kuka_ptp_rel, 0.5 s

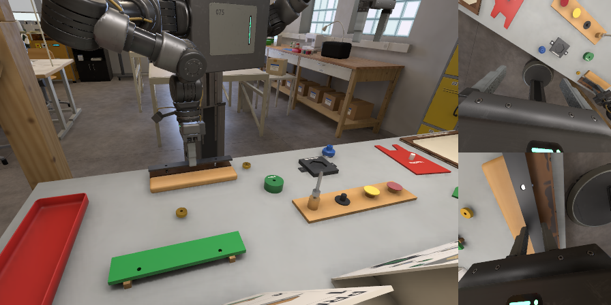R joints 92 49 -119 135 -71 -27 -79, 380 -325 50, 15 -5 -99, -94 31 -16, 27. L joints 131 18 -114 86 -84 39 152, 545 185 385, 0 0 -100, 0 -100 0, 110. Torso joints 799. Camera 930 -590 414, -70 52 -49, 58 81 3

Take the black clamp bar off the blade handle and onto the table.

R: PTP_REL {A1 0.30, A2 -0.63, A3 1.49, A4 -23.19, A5 5.49, A6 13.31, A7 -21.67}
R: GRIP(18.0)
L: PTP_REL {A1 0.29, A2 0.11, A3 0.04, A4 0.06, A5 -0.18, A6 0.19, A7 -0.12}
SET_torso({t1 -2.2})
